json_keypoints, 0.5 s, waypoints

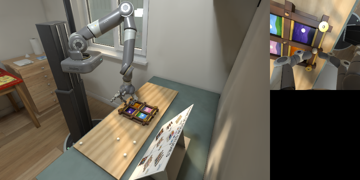R 413 -53 63, 0 0 -100, -99 13 0, 18, tips 0 -22 158, 30 124 157, 0 20 160, -30 124 157. Base. Camera 622 -885 729, -15 83 -54, 98 19 1
{"arm": {"points": [413.2, -52.5, 183.3, 432.0, -55.3, 63.3, 394.2, -50.4, 63.3], "thumb": [0.0, -21.6, 157.6], "index": [30.3, 124.3, 157.1], "middle": [0.0, 19.8, 160.2], "ring": [-30.3, 124.2, 157.3]}, "base": [0.0, 0.0, 0.000]}

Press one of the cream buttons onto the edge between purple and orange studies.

{"arm": {"points": [412.8, -52.8, 187.3, 429.3, -55.0, 67.3, 396.9, -50.7, 67.2], "thumb": [0.0, -17.5, 157.6], "index": [30.3, 124.1, 157.3], "middle": [0.0, 15.8, 160.2], "ring": [-30.3, 123.5, 157.9]}}
